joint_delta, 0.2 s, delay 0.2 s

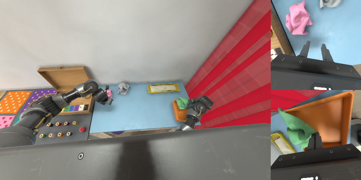R joints 5 -3 43 98 14 -92 38, 377 -492 81, 18 -2 -98, -98 10 -18, 2. L joints 46 30 -70 97 -79 -50 112, 480 197 130, 25 0 -97, -49 -86 -13, 39. Torso joints 916. Base. Head -5 57. Camera 120 -6 838, 54 -5 -84, -9 -100 0

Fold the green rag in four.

R486470546504490527462502 B500500500 E501500
